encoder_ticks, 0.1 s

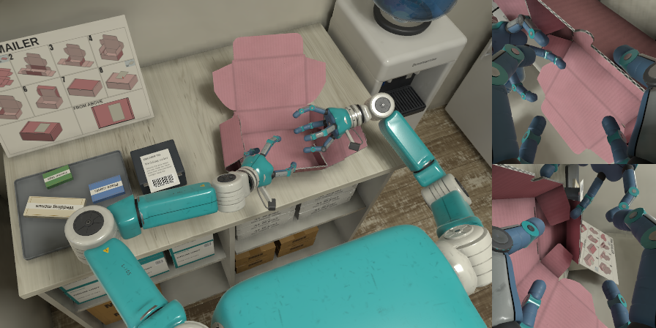R joints 34 38 -12 91 116 -72 -17, 492 -155 975, 4 98 -17, 71 9 70, 83, tips 0 -43 124, 53 0 123, 0 53 123, -53 0 123. L joints 77 41 -75 119 29 -43 74, 453 -57 966, 49 -74 -46, -42 26 -87, 93, tips 0 54 123, 52 0 123, 0 -53 123, -53 0 123. Torso joints 392. Base. Camera -70 240 1901, 48 -20 -85, -35 -94 2
2439,2477,1914,3084,3366,1224,1856,83,0,-43,124,53,0,123,0,53,123,-53,0,123,2927,2511,1192,3407,2377,1560,2888,93,0,54,123,52,0,123,0,-53,123,-53,0,123,392,0,0,2048

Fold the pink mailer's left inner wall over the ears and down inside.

2420,2466,1918,3076,3364,1221,1818,104,0,-65,120,53,0,123,0,53,123,-53,0,124,2930,2509,1191,3404,2380,1561,2887,93,0,54,123,52,0,123,0,-53,123,-53,0,123,391,0,0,2048
